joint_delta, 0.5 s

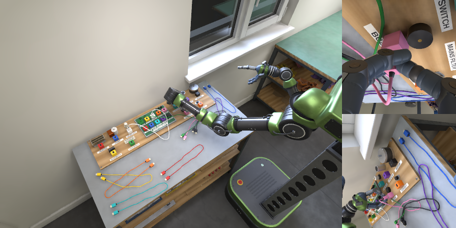R joints -7 -3 136 40 -49 143, 561 -69 1025, 69 37 -62, -44 -46 -77, 126, tips 0 -75 145, 12 74 146, -12 74 146. L joints 22 43 60 43 -94 142, 660 346 860, -27 -33 -90, 85 -53 -6, 0, tips 0 4 141, 12 5 141, -12 -18 148. Torso joints 537. Base. Camera -53 923 1995, 51 -33 -79, -56 -83 -2

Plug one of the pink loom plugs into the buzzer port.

R499502498499499501500t500500500i500500500m500499500 L488500495467508499500t500474482i500515490m500538479 B500500500
